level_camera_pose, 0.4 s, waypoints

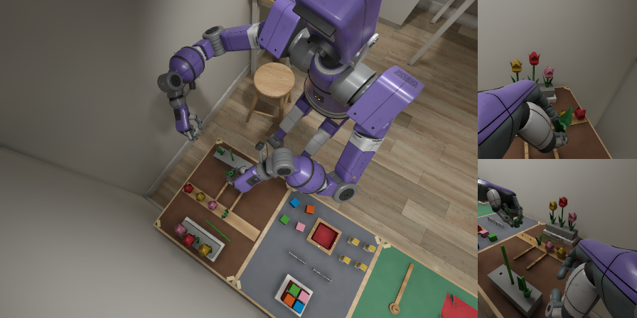R -191 831 395, 49 87 -11, -23 0 -97, 9, tips 18 30 107, 18 64 108, 7 43 74, -10 40 66. L -58 807 209, -51 76 40, 57 -4 82, 4, tips 16 -33 124, 16 -58 125, 7 -45 63, -10 -42 56. Base. Camera 998, -4 95 32, 100 4 0
R452708349549587489477500403009t500500500i500500500m500500500r500500500 L486702302449576540557496582004t500500500i500500500m500500500r500500500 B500500500

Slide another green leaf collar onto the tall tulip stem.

L484694325468574559587498550000t501489497i502510496
